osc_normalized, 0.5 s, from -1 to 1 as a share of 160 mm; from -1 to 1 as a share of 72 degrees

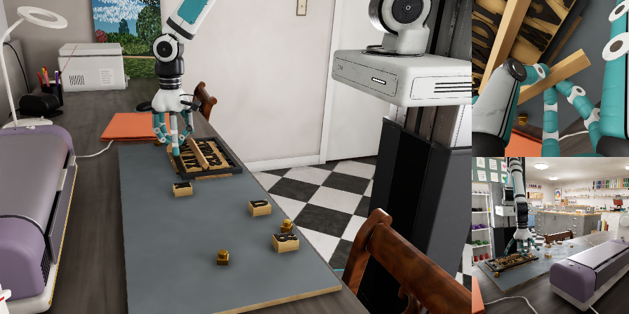R 598 -150 84, 0 1 -100, 96 -28 0, 14, tips 0 -16 147, 98 -32 142, 8 12 146, -9 13 146, -96 -31 142. Base. Camera 622 858 436, -18 -91 -37, -98 19 1

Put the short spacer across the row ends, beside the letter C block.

[-0.257, -0.623, -0.091, -0.003, 0.002, -0.689, 1.00, 0.000, 0.000, 0.000, 0.000, 0.000, 0.000, 0.000, 0.000, 0.000, 0.000, 0.000, 0.000, 0.000, 0.000, 0.000, 0.000, 0.000, 0.000]
